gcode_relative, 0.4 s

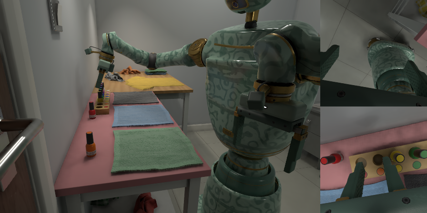R 528 -481 927, 32 -10 -94, -31 -95 -1, 31. L 380 250 908, -1 0 -100, 0 -100 0, 110. Base. Camera 764 450 1132, -50 -80 -32, -85 53 2

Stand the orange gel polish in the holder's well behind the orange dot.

T1 G91 G1 X28.0 Y83.5 Z0.3 A-0.2 B0.1 C1.6 S34.3
